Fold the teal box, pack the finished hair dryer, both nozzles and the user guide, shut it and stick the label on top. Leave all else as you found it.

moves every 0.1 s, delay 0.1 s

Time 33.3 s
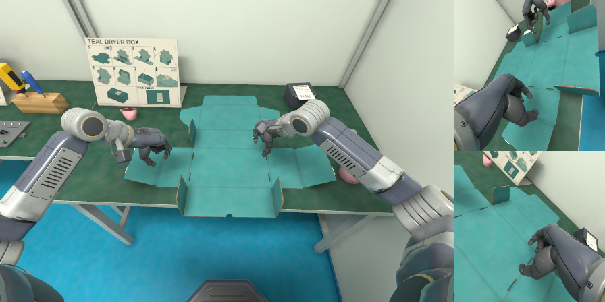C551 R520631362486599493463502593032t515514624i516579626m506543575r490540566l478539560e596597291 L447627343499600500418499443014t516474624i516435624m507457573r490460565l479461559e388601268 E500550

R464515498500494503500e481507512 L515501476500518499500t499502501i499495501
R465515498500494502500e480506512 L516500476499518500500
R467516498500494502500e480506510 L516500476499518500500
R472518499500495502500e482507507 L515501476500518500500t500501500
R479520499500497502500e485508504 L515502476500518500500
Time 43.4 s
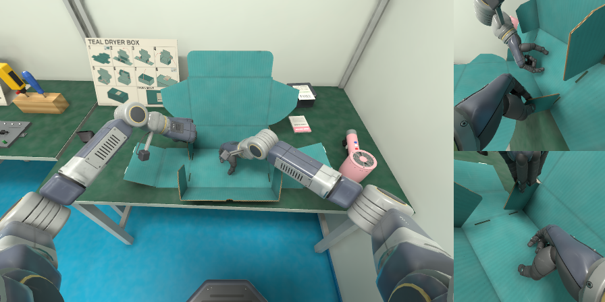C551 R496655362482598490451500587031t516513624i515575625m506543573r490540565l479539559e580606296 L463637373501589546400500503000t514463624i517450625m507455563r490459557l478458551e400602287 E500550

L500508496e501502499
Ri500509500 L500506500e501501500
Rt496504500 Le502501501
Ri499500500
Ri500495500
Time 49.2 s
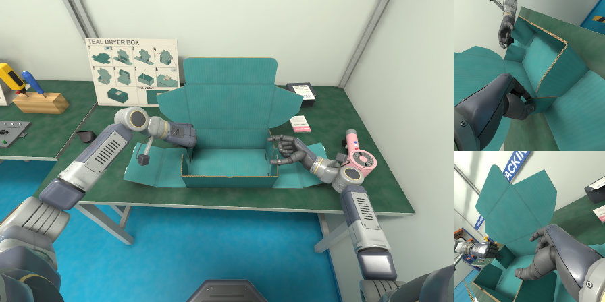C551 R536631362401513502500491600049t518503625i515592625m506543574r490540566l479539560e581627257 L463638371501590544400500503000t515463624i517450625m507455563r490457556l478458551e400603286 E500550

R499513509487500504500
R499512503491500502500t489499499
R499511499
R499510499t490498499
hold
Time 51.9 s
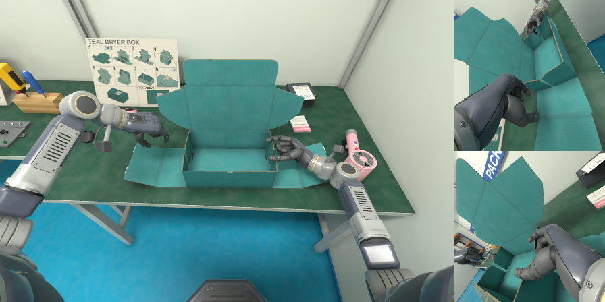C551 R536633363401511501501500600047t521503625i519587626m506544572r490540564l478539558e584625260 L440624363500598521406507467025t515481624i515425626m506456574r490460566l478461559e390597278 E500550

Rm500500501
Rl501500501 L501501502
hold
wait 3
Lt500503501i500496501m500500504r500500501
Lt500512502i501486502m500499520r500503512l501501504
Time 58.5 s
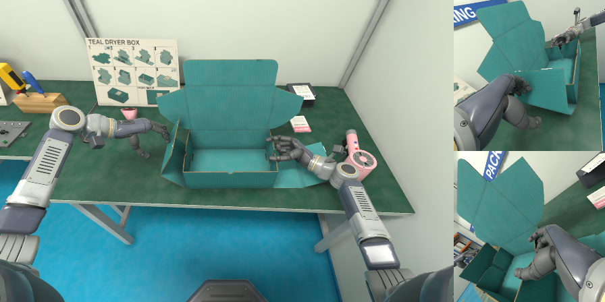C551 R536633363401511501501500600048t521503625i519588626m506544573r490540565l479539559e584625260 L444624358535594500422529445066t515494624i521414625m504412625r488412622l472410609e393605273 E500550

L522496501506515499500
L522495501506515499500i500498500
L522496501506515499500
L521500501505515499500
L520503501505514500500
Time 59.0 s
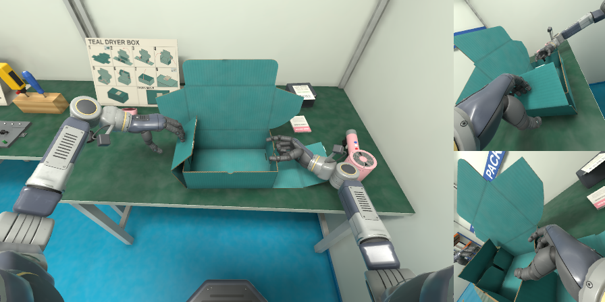C551 R536633363401511501501500600048t521503625i519588626m506544573r490540565l479539559e584625260 L455622359537593500411536473067t515494624i521412625m504412625r488412622l472410609e397603282 E500550

L519504501506514500500
L519505501506514500500
L519505501505514500500i500500501e509493516
L518505501505513501500
L514507501503508505500
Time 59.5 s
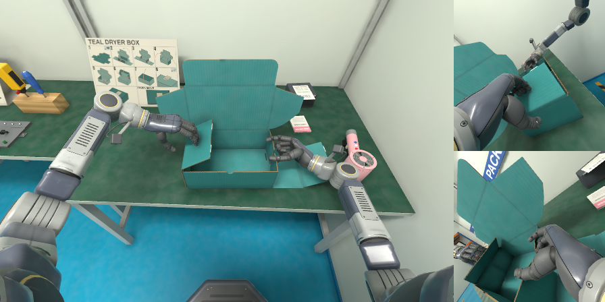C551 R536633363401511501501500600048t521503625i519588626m506544573r490540565l479539559e584626260 L464624360537593500407537498066t515494624i521413626m504413625r488412622l472410609e402600291 E500550

L510510500501502509500
L508512500500500510500
L508511500500500510500i500500499
L505507500
hold
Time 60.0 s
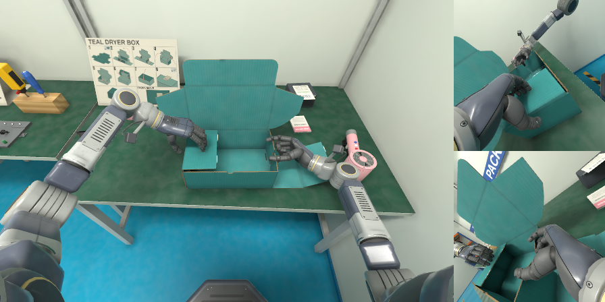C551 R536633363401511501501500600048t521503625i519588626m506544573r490540565l479539559e584626260 L468630360523597500403523501066t515494624i521413625m504413625r488412622l472410609e404598294 E500550

L500501500
hold
L501502500500500501500t500494500i500505500m500504500r500504500l500503500
L501506500500500503500m500505500r500505500l500504500
L502510499500499505500t500494500i500505500r500505500l500504500
L502512499500499506500t500495500i500505500m500505500r500505500l500504500
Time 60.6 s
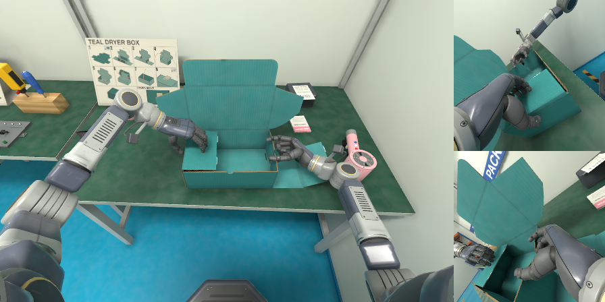C551 R536633363401511501501500600048t521503625i519588626m506544573r490540565l479539559e584626260 L468631360520598500402520500058t515489624i521417625m504416625r488416622l473414609e404599294 E500550

L502513499500500506500t500495500i500505500m500505500r500505500l500505500
L500512499t499500500i500505500r500505500l500505500
L498511499t500495500i500502500m500501500r500504500l500504500
L497511500t500493500i500501500e499501498
L497511500t500492500i500503500m500501500r500503500l500503500
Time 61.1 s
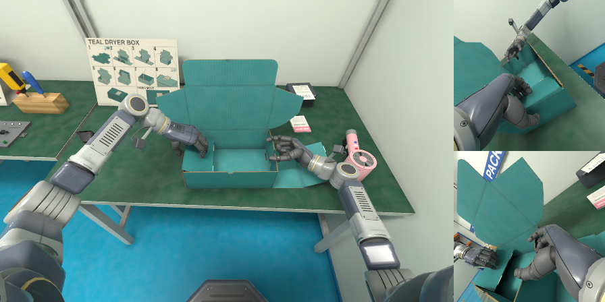C551 R536633363401511501501500600048t521503625i519588626m506544573r490540565l479539559e584625260 L468637359514599500401514500049t515485624i521422625m504420625r488423622l472421609e405599293 E500550

L497510500i500504500m500502500r500503500l500504500
L498510500t500496500i500506500m500503500r500504500
L498509500t500496500m500503500r500504500l500503500
L497508500500500499500t500495499i500505499m500503500l500503500
L497507500t500494499i500505499m500503500r500503500l500503500
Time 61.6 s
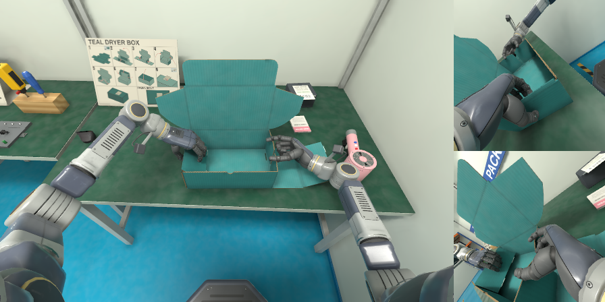C551 R536633363401511501501500600048t521503625i519588626m506544573r490540565l479539559e584626260 L466643359515599500401515500038t515478624i521427625m504424625r488428622l472426609e405601292 E500550

L497506500500500499500t500493499i500505499m500504500r500503500l500503500
L497506501500500499500t501494499i500505500
L497507500500500499500t501493499i500506500m500504500l500503500
L497508500t500493499i500508499r500503499
L497508500500499502500t500492498i500509498m500504499l500503500
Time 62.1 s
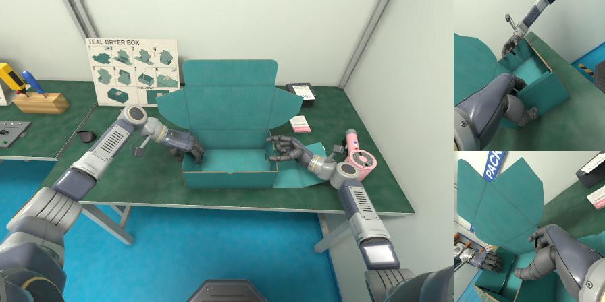C551 R536633363401511501501500600048t521503625i519588626m506544573r490540565l479539559e584626260 L464645359517599500401517500028t516472623i521430625m504428625r488430622l472430609e405603291 E500550

L497508500500500503500t500492498i500510498m500504499r500503499l500503500
L496509500500500503500t501491498i499510498m500504499
L497509500499500503500i499510498r500503500
L498508500499500504500t501492499i499510498m500504500l500501500
L498507500500500505500t500491498i500510498r500503500l500502500
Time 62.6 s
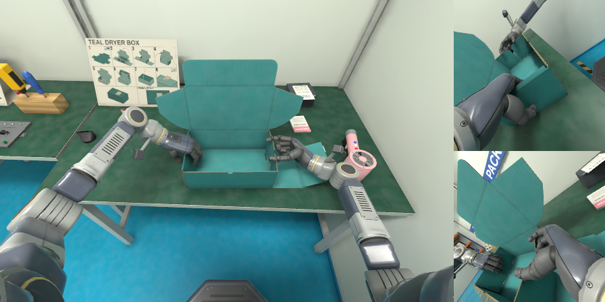C551 R536633364401510501501500600048t521503625i519588626m506544573r490540565l479539559e584625260 L463648359513599500401513500018t516466622i521434624m504433624r488433621l472433609e405602292 E500550

L498507500500500504500t500490497i500511497m500504499r500504499
Lt500489497i500512497m500504499l500503500
Lt501489497i500512497m500504499r500503499
L499504500500500501500t501488496m500504499r500503500
Lt501487495i499512496m500504499l501502500
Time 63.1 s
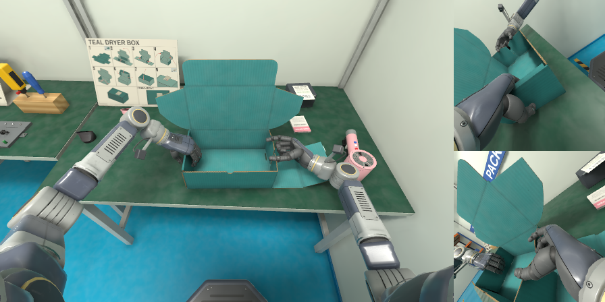C551 R536633364401511501501500600048t521503625i519588626m506544573r490540565l479539559e584625260 L463649360509600500400509499009t516462622i521439624m504437624r488437620l472436609e405602292 E500550

Lt501486495i499513496m500504499r500503500
Lt501485495m500504499r501504499
hold
Lt501483494i500513496m500504499r500504499l500502500
Lt501482493i500514495m500505499
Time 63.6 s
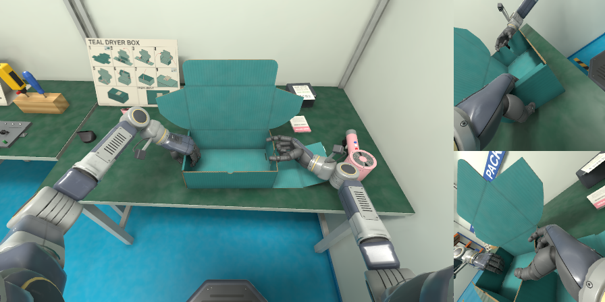C551 R536633364401511501501500600048t521503625i519588626m506544573r490540565l479539559e584625260 L462649360509600500400509499004t516460621i521441624m504440623r488440620l473438609e405602292 E500550

Lt501481493i499515495r500503499l500502500
Lt502480491i499515494m500506498r501504499l500502500
Lt502478491i499516494l500502500
Lt502478490l500502499
L501505500t501481492i499513495m501505498l500502499
L501508500500500499500t501485494i498510496m501503499r500503499
L501511500t500488496i499509497l501501500
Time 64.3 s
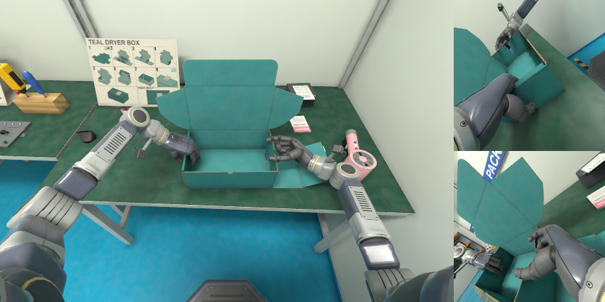C551 R536633364401511501501500600048t521503625i519588626m506544573r490540565l479539559e584625260 L462649360509600500400509500003t516460622i522442624m504441624r488441620l472441609e405602292 E500550

L501514500500500499500t500490496i499508497m500502499r500502499
L501516500t501489496i500506498m500501500r500500501l500501500
L500517500t501489496
L500519500t501489497i500504499
Lt501490497r500501500
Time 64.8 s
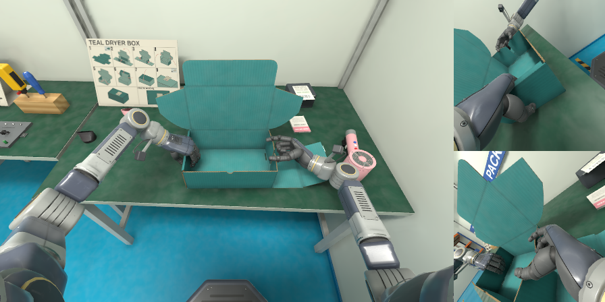C551 R536633364401510501501500600047t521504625i519589626m506544573r490540565l479539559e584626261 L462650361510599502401510500005t516462622i521443624m505442624r488441621l473441609e406603292 E500550

hold
L499517499m500499500
Lt501490497
hold
L499516499t500493498i500502499
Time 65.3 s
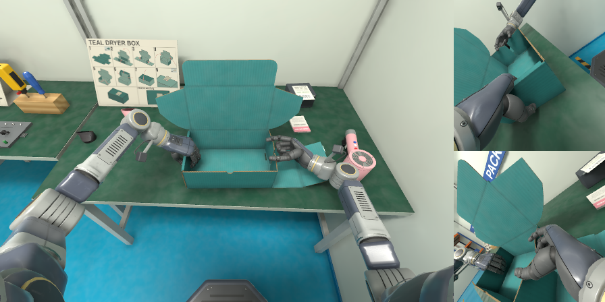C551 R536633364401510501501500600047t521504625i519589626m506544573r490540565l479539559e584626261 L462651361509600502400509500006t516464623i521444624m505441624r488442621l472442609e406603292 E500550

L499517499t500498500i500501500
L499519499t500501500i500499500r500499500l500499500
L499520499t500502500i500497500m500498500r500497500l500497500
L498520499t500502499i500496500m500496500r500495500l500495500
Lt500504499i500494500m500495500r500493500l501493500
L497520498t500505500i500494501m500495501r500493500l501491500
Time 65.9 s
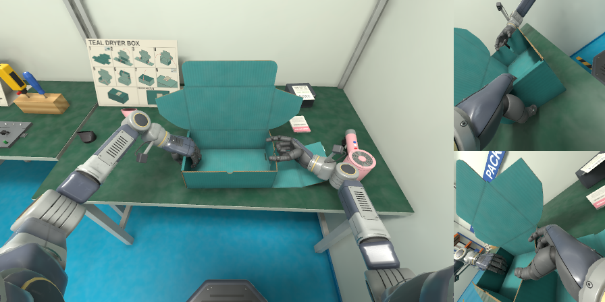C551 R536633364401510501501500600047t521504625i518589626m506544573r490540565l479539559e583626261 L463652361510599503401510500015t516468623i521440624m505438624r488437621l471437609e406604292 E500550

Lt499506501i500494501m500496501
Lt499504501m500497501
hold
hold
R497497501 L497508498t500496501i500503501m500504501r499504500l501505500e499497502
